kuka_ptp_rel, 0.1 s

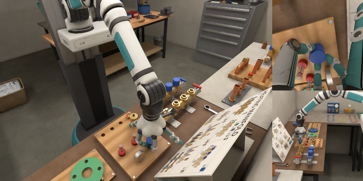R joints 6 67 66 0 47 59, 721 -64 34, 0 0 -100, 42 -91 0, 32, tips 0 -24 145, 107 -35 134, 14 19 146, -14 20 146, -107 -35 134. Torso joints 785. Base. Camera 997 -326 585, -64 47 -61, 62 78 -5

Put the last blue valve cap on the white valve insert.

PTP_REL {A1 -0.06, A2 -1.54, A3 0.95, A4 -0.01, A5 0.60, A6 -1.43}
GRIP(16.7)
SET_index({index_x -1.4, index_y 0.5, index_z 0.2})
SET_middle({middle_x -0.2, middle_y -0.1, middle_z -1.2})
SET_ring({ring_x 0.2, ring_y 0.0, ring_z -1.1})
SET_little({little_x 1.4, little_y 0.5, little_z 0.3})
